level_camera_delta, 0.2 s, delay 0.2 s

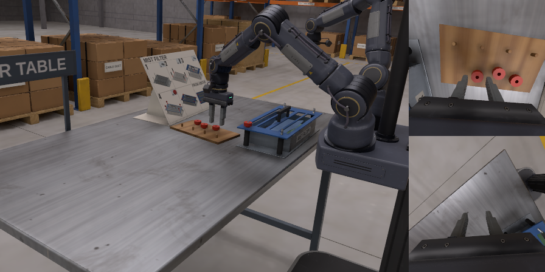R 512 298 1829, 0 100 0, 39 0 -92, 39. L 71 442 1457, 0 100 0, -79 0 61, 39. Base. Camera 491, 2 33 94, 100 -5 0

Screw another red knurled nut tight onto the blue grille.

R500500500 L499503500500501500500
